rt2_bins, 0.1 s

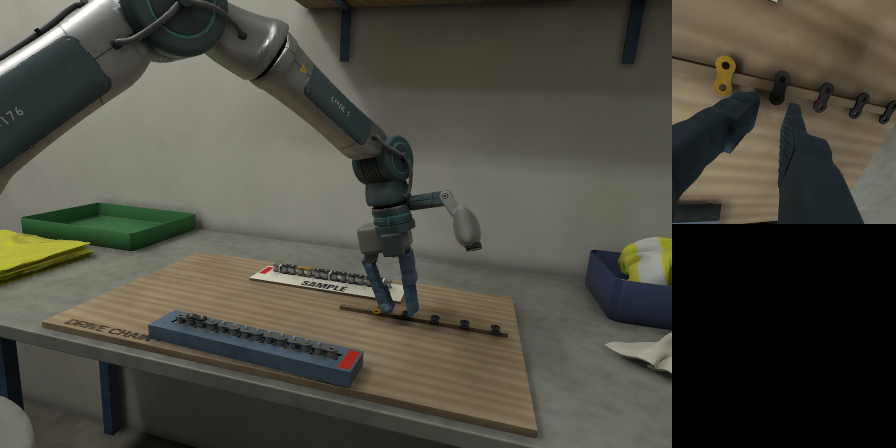R 480 -515 47, -4 -24 -97, -16 -96 24, 24. Base. Camera -247 -481 345, 97 13 -22, 14 -99 5

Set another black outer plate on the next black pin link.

0 128 127 125 128 128 128 203 128 128 128
